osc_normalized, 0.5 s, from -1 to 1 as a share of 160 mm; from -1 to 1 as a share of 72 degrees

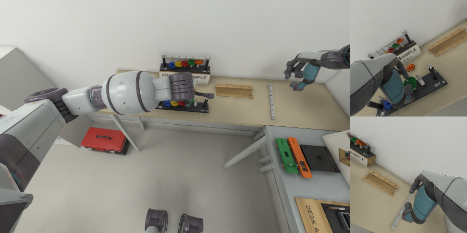R 684 -397 197, 0 0 -100, 100 5 0, 18, tips 24 31 134, 25 85 136, 9 54 93. L 646 9 62, 8 -5 -100, -100 -4 -8, 10, tips 24 -36 133, 26 -77 135, 9 -56 79. Base. Camera 205 11 577, 53 8 -84, 15 -99 0

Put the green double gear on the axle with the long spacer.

[0.000, 0.000, 0.000, 0.000, 0.000, 0.000, 0.70, 0.000, 0.000, 0.000, 0.000, 0.000, 0.000, 0.000, 0.000, 0.000, -0.002, -0.003, -0.010, 0.000, 0.000, 0.015, 1.00, -0.001, 0.033, 0.012, -0.002, -0.027, 0.011, 0.000, 0.000, 0.000, 0.000, 0.000, 0.000]
